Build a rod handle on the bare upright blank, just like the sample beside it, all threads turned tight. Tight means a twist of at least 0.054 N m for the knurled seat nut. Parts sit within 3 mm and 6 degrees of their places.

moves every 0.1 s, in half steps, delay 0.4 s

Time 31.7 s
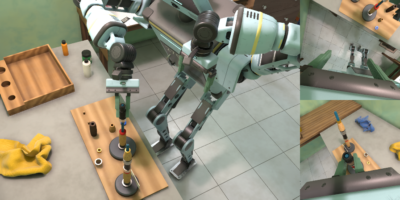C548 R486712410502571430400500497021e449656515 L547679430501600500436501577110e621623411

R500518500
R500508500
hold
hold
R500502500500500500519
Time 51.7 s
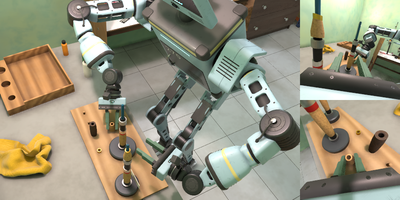C548 R475758434501571430400500498026e436684530 L505723393422501563563500578044e604674377

R511398479
R511398479
R511398479
R511398477e520454507
R511398477e514472503
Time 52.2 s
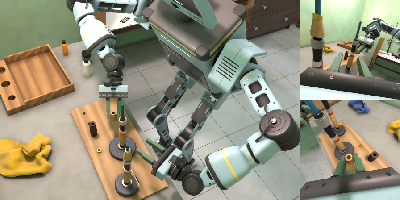C548 R477734430501571430400500498026e440663529 L505723393422501563563500578044e604674377

R512402475e510486495
R516406469e515486483
R523424456
R527442448
R521470454
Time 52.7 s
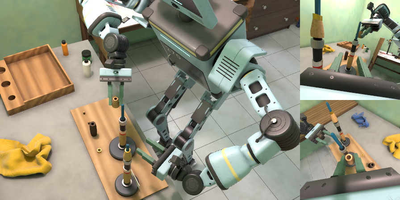C548 R480706424501571430400500498026e447647530 L505723393422501563563500578044e604674377

R514490469
R505500486
R502500496
hold
hold
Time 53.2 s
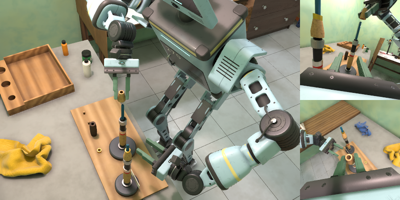C548 R485687413501571430400500498026e453643522 L505723393422501563563500578044e604674377

R500510500
R500518500500498500500
R498522500
R498522500
R500526500
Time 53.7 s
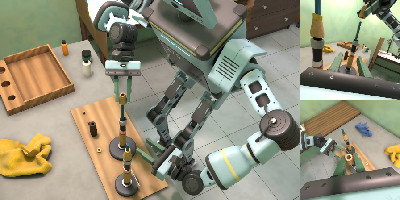C548 R486687411501571429400500498026e453643520 L505723393422501563563500578044e604674377

R502530500
R500546500e498510494
R500562500
R500562500
R500552500
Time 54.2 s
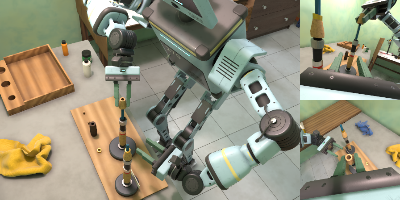C548 R486694411502571430400500497026e452646519 L505723393422501563563500578044e604674377

R500536500
R500520502
R500508500
R500502500
hold
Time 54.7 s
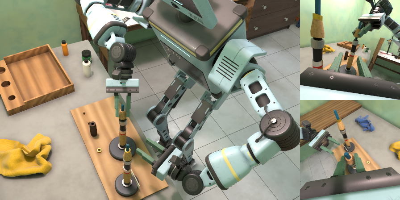C548 R486708411502571430400500497026e451651517 L505723393422501563563500578044e604674377

hold
R500502500500500500520
hold
hold
hold
R500498502
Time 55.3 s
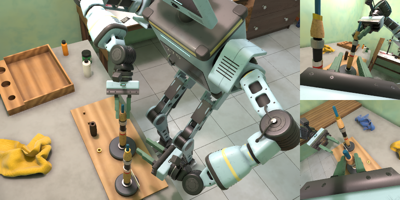C548 R486710411502571429400500497026e450652516 L505723393422501563563500578044e604674377

R499498512
R498500528500500500494
R489512551502500500500
R478526562504500502500e479498546
R460554537510502501500e482514523
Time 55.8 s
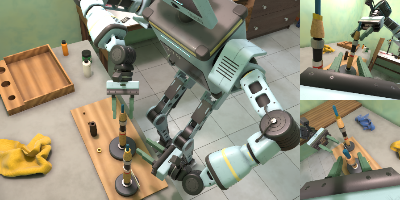C548 R486710412502571429400500497046e450652516 L505723393422501563563500578044e604674377

R446578504514500499500e486534495
R437592486516500499500 L500502498
R437592482516500501500
R445592480516500501500
R454592473516500501500
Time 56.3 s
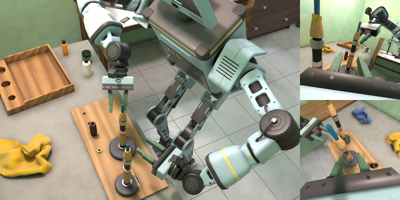C548 R478721422501575434400500497040e445655524 L505723394422501563563500578044e604674377

R466590468514502501500
R478582467512502501500
R490560475510500501500e519538457
R497536482506500500500e516522469
R499514490
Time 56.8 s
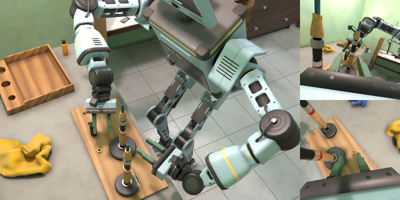C548 R465744417501584445400500497040e444667517 L505723393422501563563500578044e604674377

hold
hold
R502506498500500502500
R502514494
R501524490
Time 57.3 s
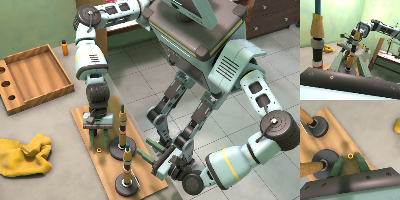C548 R463755411501587450400500498040e448676508 L505723393422501563563500578044e604674377

R499528486
R499522488
R500514494498500500460
hold
R500500500500500500500
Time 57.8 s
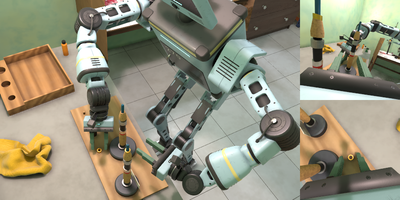C548 R463759410500587451400499498040e449678506 L505723393422501563563500578044e604674377

hold
hold
hold
hold
hold
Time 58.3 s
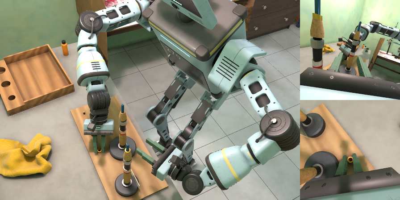C548 R463762409500587450400499498017e449681505 L505723393422501563563500578044e604674377

R500488500
R500470500
R500444500
R502424502
R504408504
R508400505e501440518
R515400509
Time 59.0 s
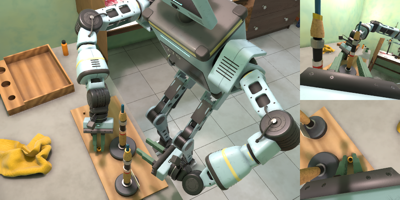C548 R463757408500587450400499498017e449679505 L505723393422501563563500578044e604674377

R523400514
R527402518
R529402518
R529404520e513444519
R529404518e517444519
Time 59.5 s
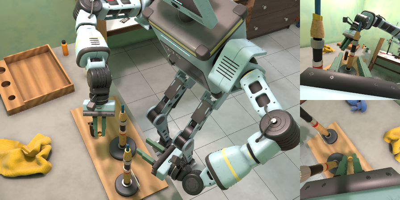C548 R466731410500587450400499498017e449665510 L505723393422501563563500578044e604674377

R533402516
R539408509
R546422495e523478486
R551442481e526492470
R543470477
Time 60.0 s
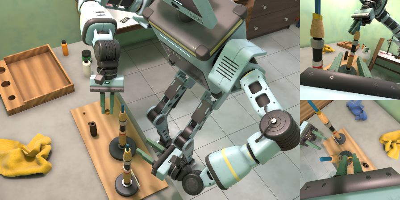C548 R474704415500587450400499498017e452650516 L505723393422501563563500578044e604674377

R529490480
R513500489
hold
hold
R498500500
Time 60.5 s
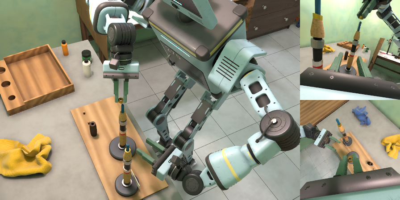C548 R485689412500587450400499498017e458644512 L505723393422501563563500578044e604674377

hold
hold
R498500500
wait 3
R500508500502500500500
R500516500
R500520500
R500520500500500498500
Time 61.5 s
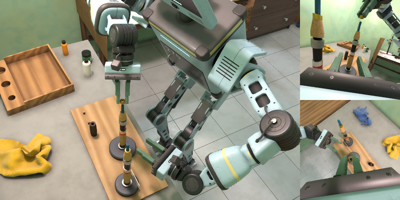C548 R486689411500587450400499498017e459644511 L505723393422501563563500578044e604674377

R500522502
R500526502
R500532500
R500536500
R500530500
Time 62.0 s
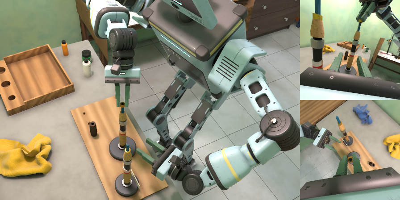C548 R486693411501587451400500498017e458646510 L505723393422501563563500578044e604674377

R500516500
R500506500
hold
hold
hold
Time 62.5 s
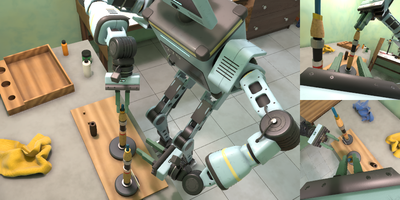C548 R486701411501587451400500498017e456649510 L505723393422501563563500578044e604674377

hold
R502502500
hold
hold
hold
R500502500500500500519
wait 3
R501498508
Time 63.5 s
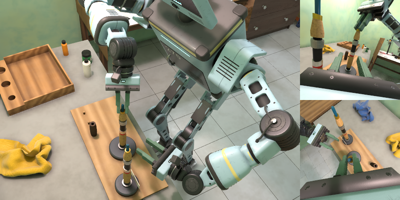C548 R486701411501587451400500498017e456650510 L505723393422501563563500578044e604674377

R501498520e495486516
R499494544
R499490570
R497474580
R497450574e474490562
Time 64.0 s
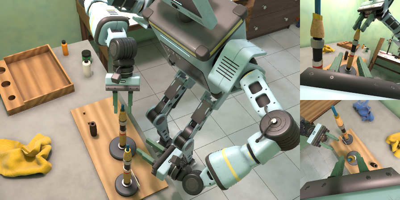C548 R486702412501587451400500498036e456650510 L505723393422501563563500578044e604674377

R498446558e481496547
R499460538e488500529
R501476518e493504511
R500492506
hold
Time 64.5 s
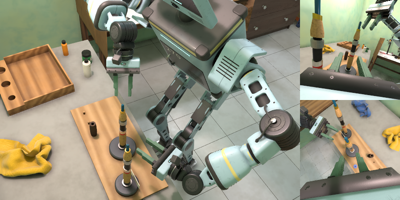C548 R486694431501587450400500498036e449645527 L505723393422501563563500578044e604674377

hold
hold
hold
hold
hold
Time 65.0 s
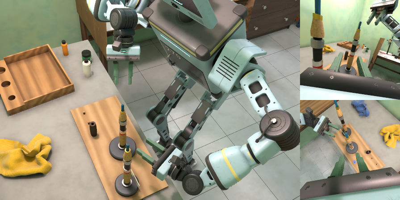C548 R486690434501587451400500498036e448645529 L505723393422501563563500578044e604674377

hold
hold
hold
hold
hold
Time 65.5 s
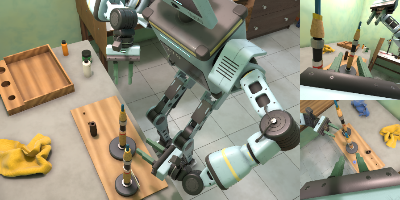C548 R486690434501587451400500498036e448645529 L505723393422501563563500578044e604674377

hold
hold
hold
hold
hold
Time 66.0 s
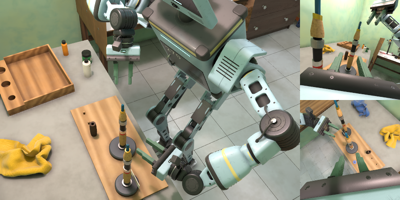C548 R486690434501587451400500498036e448645529 L505723393422501563563500578044e604674377

done
